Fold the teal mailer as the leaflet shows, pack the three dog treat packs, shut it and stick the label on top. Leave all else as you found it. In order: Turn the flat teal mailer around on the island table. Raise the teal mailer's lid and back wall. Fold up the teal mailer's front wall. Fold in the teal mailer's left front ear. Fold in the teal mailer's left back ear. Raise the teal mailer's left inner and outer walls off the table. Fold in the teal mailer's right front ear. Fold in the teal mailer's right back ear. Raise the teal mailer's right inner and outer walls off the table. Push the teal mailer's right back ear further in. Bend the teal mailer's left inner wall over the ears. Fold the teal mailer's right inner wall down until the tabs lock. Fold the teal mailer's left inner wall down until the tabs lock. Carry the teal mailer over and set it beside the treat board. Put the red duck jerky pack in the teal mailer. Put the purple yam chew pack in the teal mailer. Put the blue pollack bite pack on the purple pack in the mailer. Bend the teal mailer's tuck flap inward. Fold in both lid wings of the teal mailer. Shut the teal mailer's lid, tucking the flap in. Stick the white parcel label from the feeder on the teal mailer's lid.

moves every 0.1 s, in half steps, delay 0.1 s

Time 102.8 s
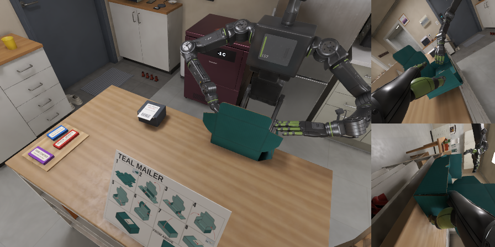C546 R548707440473577442587494451005t514543624i520562624m504564624r487565621l472576609e510648544 L627678402468594510589534470074t557440610i527356597m504347602r482354596l460377585e718652436

L497486487499522496500
Rt506515494i500495499
L501498502
hold
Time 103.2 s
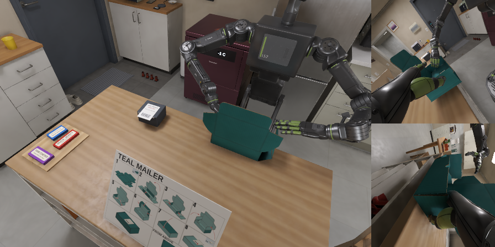C546 R548707440473577442587494451005t514543624i520562624m504564624r487565621l472576609e510648544 L626675399473595514583531454074t557440610i527356596m504347602r482353596l460377585e708651431

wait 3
L500500500
Lr500498497
hold
hold
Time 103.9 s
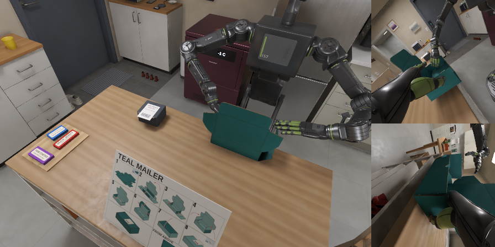C546 R548707440473577442587494451005t514543624i520562624m504564624r487565621l472576609e510648544 L626675399473595514584531455074t557440610i527356596m504347602r482353596l460377585e708651431

L492516508t491519510i496538526m499554526r504545526l508527520
L487534513500498500500t472539516i495557530m500566525r505562526l512535524
L484542515t463543513i495551523m500556516r504551519l511533519
L484540515t469527506i498531506m500525501r502524502
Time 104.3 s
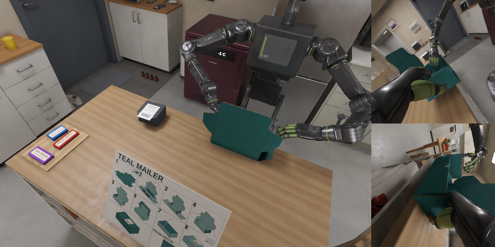C546 R548707440473577442587494451005t514543624i520562624m504564624r487565621l472576609e510648544 L625680401473595514584530455051t541465623i523398623m504401627r486402622l469404606e708652431

L473534520t485517500m500511499r501509499l501505501
L459526525500498500500t493508499m500506499l501502500e486512499
Rm500496499r501497499 L446512531499498498500t501505499m500503499l500501500
L435500534497500495500t498502499m500501499l501501500
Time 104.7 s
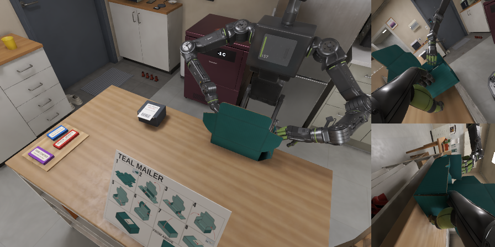C546 R548707440473577442587494451005t514543624i520562624m504564624r487565621l472576609e510648544 L618687405473595514585530456056t517488625i521417626m504417626r488417621l472415609e706656432

L432502538496500493500t498501500
L434514536496500491500t497500500
L448528529493500486500
L461540520488500479500
